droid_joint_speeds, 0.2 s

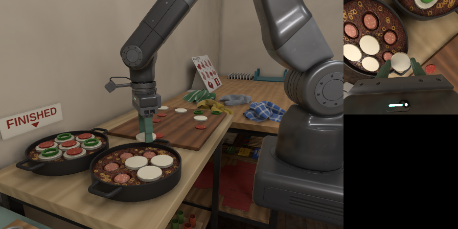R joints -20 37 102 0 41 -25, 476 82 74, 0 0 -100, 71 -70 0, 55. Torso joints 508. Base. Camera 140 616 320, 41 -87 -29, -91 -42 -1

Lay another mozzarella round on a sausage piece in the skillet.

[-0.55, 0.02, -0.06, 0.00, 0.04, 0.55, 0.50, 0.000, 0.000, 0.000, 0.00]
